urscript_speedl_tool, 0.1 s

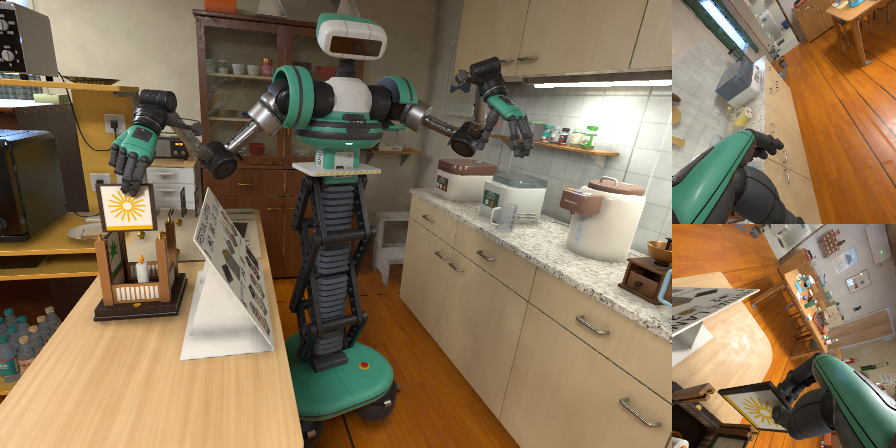R -437 213 806, -33 93 -13, 29 -3 -96, 1, tips 15 37 124, 23 53 125, 6 53 125, -10 43 56, -22 42 51. L 430 98 986, 0 100 0, -47 0 88, 96, tips 15 12 123, 21 -106 124, 4 -106 125, -13 -107 122, -28 -104 102. Base. Camera 1367, 2 32 95, 100 -6 0

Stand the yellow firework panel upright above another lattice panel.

speedl(in_tool([0.010, -0.013, 0.042, 0.10, -0.05, 0.05]), a=5) # right
rq_move(255) # right
set_thumb([0.000, 0.000, 0.000]) # right
set_index([0.000, 0.000, 0.000]) # right
set_middle([0.000, 0.000, 0.000]) # right
set_ring([0.000, 0.000, 0.000]) # right
set_little([0.000, 0.000, 0.000]) # right
speedl(in_tool([0.000, 0.000, 0.000, 0.00, 0.00, 0.00]), a=5) # left
rq_move(0) # left
set_thumb([0.000, 0.000, 0.000]) # left
set_index([0.000, 0.000, 0.000]) # left
set_middle([0.000, 0.000, 0.000]) # left
set_ring([0.000, 0.000, 0.000]) # left
set_little([0.000, 0.000, 0.000]) # left
set_base([0.000, 0.000, 0.00])
